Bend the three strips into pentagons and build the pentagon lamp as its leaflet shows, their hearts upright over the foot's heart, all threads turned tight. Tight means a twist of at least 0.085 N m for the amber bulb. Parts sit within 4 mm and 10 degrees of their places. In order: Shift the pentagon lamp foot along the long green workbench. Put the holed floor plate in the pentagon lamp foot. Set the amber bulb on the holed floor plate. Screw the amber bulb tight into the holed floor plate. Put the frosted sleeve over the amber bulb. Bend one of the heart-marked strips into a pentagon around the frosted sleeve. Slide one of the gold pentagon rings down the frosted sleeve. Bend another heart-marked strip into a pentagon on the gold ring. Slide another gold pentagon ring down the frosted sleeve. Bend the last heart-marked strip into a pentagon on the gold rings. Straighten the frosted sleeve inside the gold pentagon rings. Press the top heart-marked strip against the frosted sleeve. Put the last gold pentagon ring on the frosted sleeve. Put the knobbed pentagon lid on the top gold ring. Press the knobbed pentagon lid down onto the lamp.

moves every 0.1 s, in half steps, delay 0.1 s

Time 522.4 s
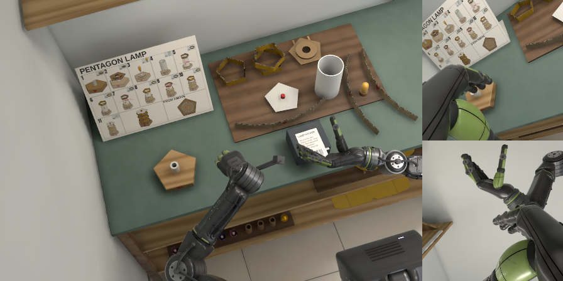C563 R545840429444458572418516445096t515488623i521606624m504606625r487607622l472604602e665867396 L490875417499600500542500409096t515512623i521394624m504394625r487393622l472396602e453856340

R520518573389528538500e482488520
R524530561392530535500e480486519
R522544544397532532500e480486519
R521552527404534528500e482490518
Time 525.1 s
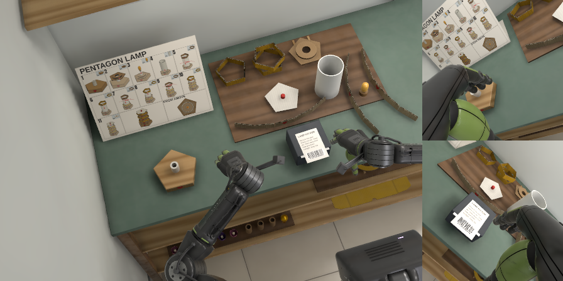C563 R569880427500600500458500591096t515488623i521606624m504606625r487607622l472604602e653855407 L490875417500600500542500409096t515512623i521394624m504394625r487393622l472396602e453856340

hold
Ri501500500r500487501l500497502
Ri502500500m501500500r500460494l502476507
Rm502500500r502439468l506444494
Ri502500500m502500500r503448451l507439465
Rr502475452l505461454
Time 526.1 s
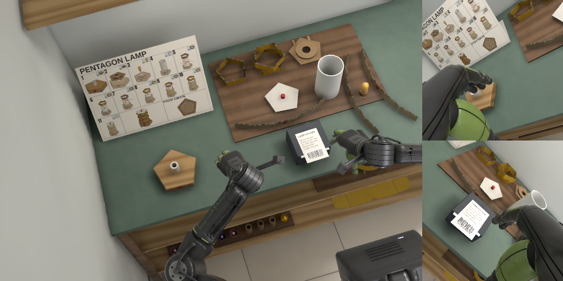C563 R569880427500600500458500591096t515488623i524605624m506606625r490540567l479538563e653855407 L490875417500600500542500409096t515512623i521394624m504394625r487393622l472396602e453856340

B509498515
R498500499 B518496529
B527494541
Rl500501499 B534492552
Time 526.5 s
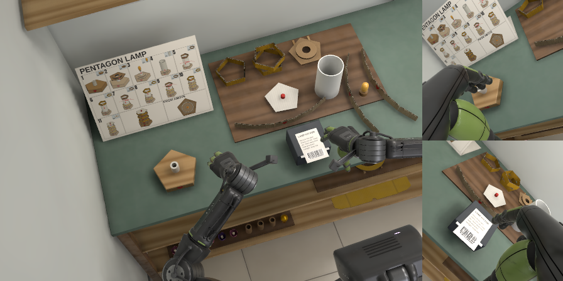C563 R558880433499600500451499587096t515488623i524605624m506606625r490540566l479538561e643855421 L480875417499600501549501413096t515512623i521394624m504394625r487393622l472396602e450856338

B540491561
B545491569
B547491574
B548491575
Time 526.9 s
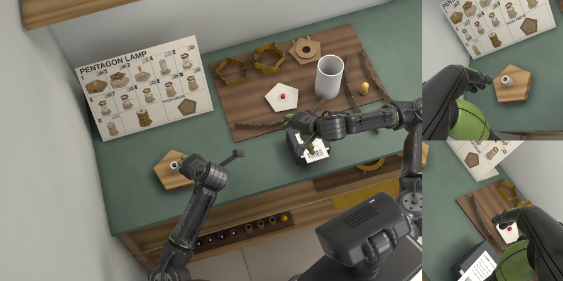C563 R528880448500600500434500575096t515488623i524605624m506606625r490540566l479539560e614855452 L455875416499600500566500425096t515512623i521394624m504394625r487393622l472396602e441856332

B548491574
B545491570
B542491566
B537492557
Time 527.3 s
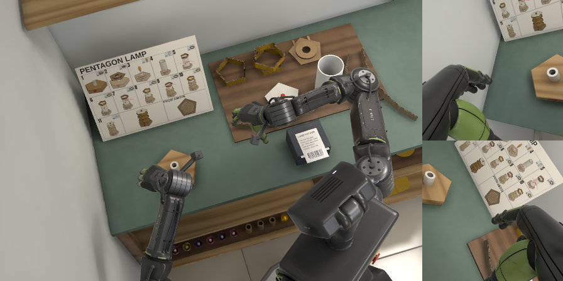C563 R492880455500600500420500560096t515488623i524605624m506606625r490540566l479539560e576855477 L428875408500600500580500441096t515512623i521394624m504394625r487393622l472396602e433856323

B530493547
B523495535
B514497521
B506499509
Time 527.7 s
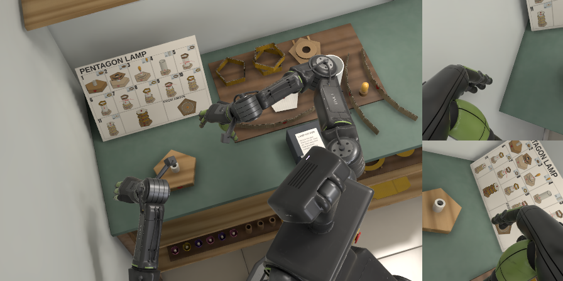C563 R474880456500600500414500550096t515488623i524605624m506606625r490540566l479539560e554855487 L415875402500600500587500450096t515512623i521394624m504394625r487393622l472396602e429856317

hold
hold
hold
hold
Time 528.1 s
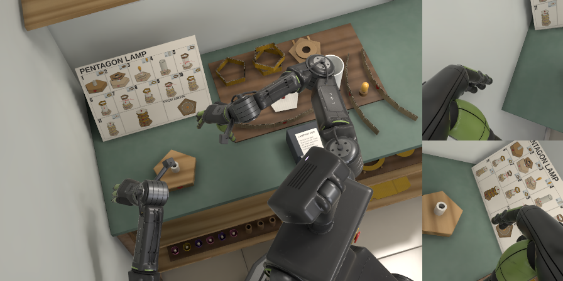C563 R474880455500600500413500550096t515488623i524605624m506606625r490540566l479539560e554855487 L415875401499600500587501450096t515512623i521394624m504394625r487393622l472396602e429856317

hold
hold
hold
hold
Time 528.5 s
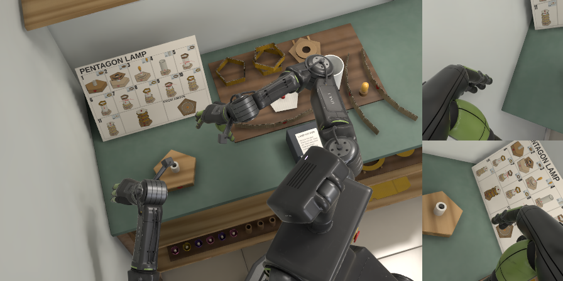C563 R473880455500600500413500550096t515488623i524605624m506606625r490540566l479539560e554855487 L415875402500600500587500450096t515512623i521394624m504394625r487393622l472396602e429856318

hold
R483510495t500505501i500493501m500494500
R463524491500502500500t500512501i500485501m500488500
R451532488500504500500t500512501i500486501m500488500
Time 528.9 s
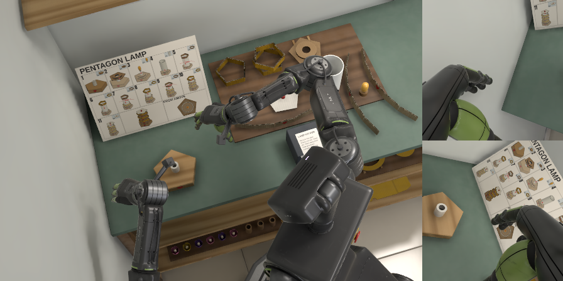C563 R470883454500600500414500550091t515493624i524598626m506601625r490540566l479539560e550857487 L415875402499600500587500450096t515512623i521394624m504394625r487393622l472396602e429856318

R446532486500504500500t500513500i500489500m500488500
R446536484t500512500i500489500m500488500
R448536485502504501500t500513500i500489500m500488500
R450536487t500513500i500489500m500488500
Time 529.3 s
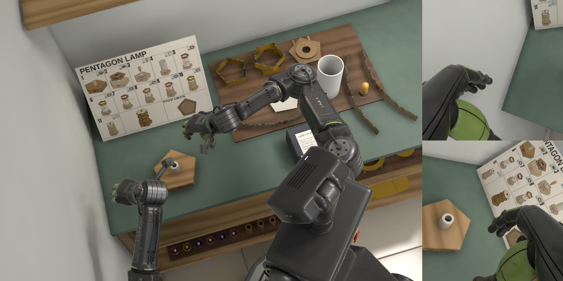C563 R458891452500600500415501553060t515509624i524582626m506585625r490540566l479539560e539862483 L415875402500600500587500450096t515512623i521394624m504394625r487393622l472396602e429856318

R450536487499504502500t500504500i500499500m500499500
R450538487499504502500t501515498i499494499m500493499r500500498l500500498
R451540488502504501500t500503500i500497500m500495500r500500499l500500499
R451540488i500497500m500495500
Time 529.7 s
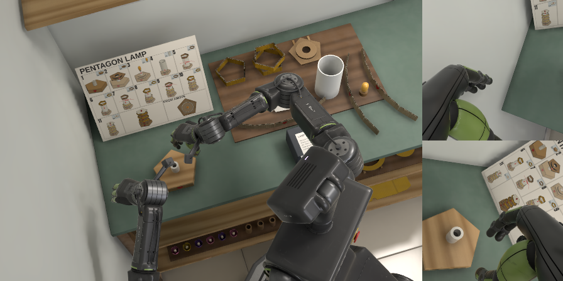C563 R445901449500600500417500556039t516521624i523575625m506576625r490540565l479539559e530866478 L415875402499600500587500450096t515512623i521394624m504394625r487393622l472396602e429856318

R453540488500502500500t500505500i500496500m500497500
R459540490500504500500t500498500i500501500m501500500r500500501l500500501
R465540492501504502500i500501500e475512480
R476538495
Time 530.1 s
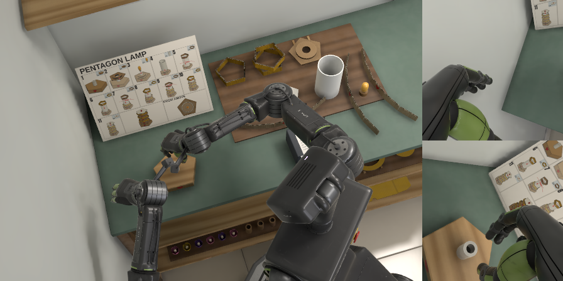C563 R437910447501600500418501557040t515520624i524575625m507575625r490540566l478539560e523870473 L415875402500600500587500450096t515512623i521394624m504394625r487393622l472396602e429856317

R486528498499502502500
R495516496m499500500
R499504498
hold
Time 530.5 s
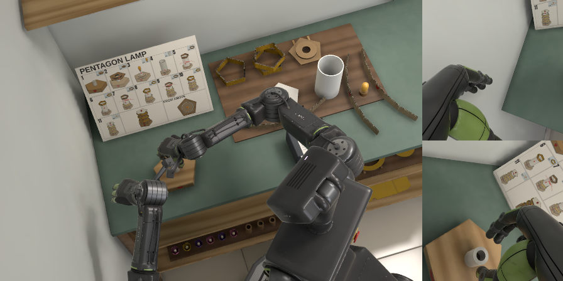C563 R434914447500600500419500558042t515518624i524575625m506575625r490540566l478539560e522872472 L415875402500600500587500450096t515512623i521394624m504394625r487393622l472396602e429856317

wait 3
R504496501
R503496503
hold
hold
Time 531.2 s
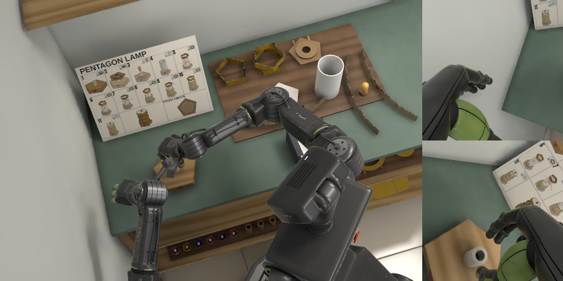C563 R434914447500600500419500558042t515518624i524575625m506575625r490540566l478539560e522872472 L415875402500600500587500450096t515512623i521394624m504394625r487393622l472396602e429856317

hold
R502520494502500501500
R501538490t500505500i500494500m500494500
R500540492t500511500i500488500m500488500
R501528496t500511500i500488500m500488500
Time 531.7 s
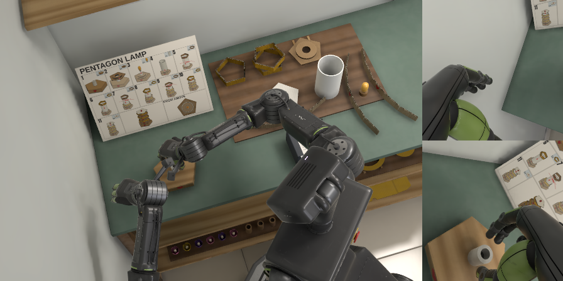C563 R434920446500600500419500558033t515522624i524570626m506570625r490540566l478539560e522875470 L415875402500600500587500450096t515512623i521394624m504394625r487393622l472396602e429856317

R502514499t500510500i500487500m500488500
Rt500501500i500494500m500495500
Ri500499499m500499499
Rt500510497i499496498m500496497r500500499l501500499
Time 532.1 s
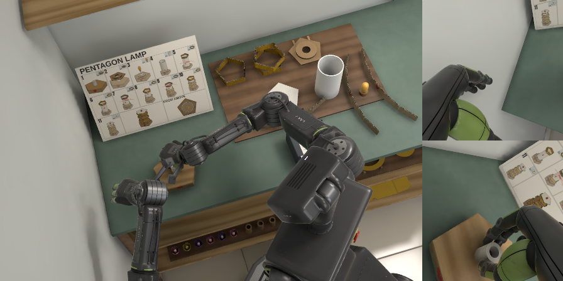C563 R434922446500600500419499558021t516526625i524562626m506563626r490540566l478539560e522876470 L415875402500600500587500450096t515512623i521394624m504394625r487393622l472396602e429856317

Rt501520494i498492497m500491496r500500497l501500497
Rt502526491i498488496m500488495
Rt502524492r500500497
Rt501524492i498487496m499487495r500500497l501500497
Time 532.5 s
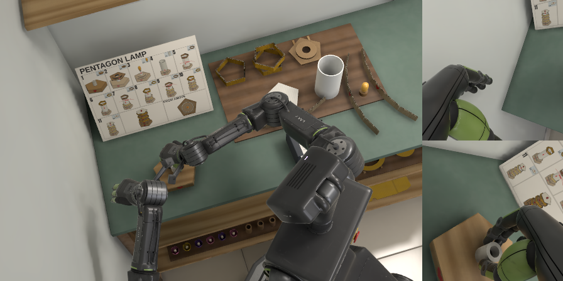C563 R434922446500600500419500558018t516529624i524562625m506563625r490540563l479539557e522876470 L415875402500600500587500450096t515512623i521394624m504394625r487393622l472396602e429856317

hold
Rr500500497
Rr500500497l500500498
hold
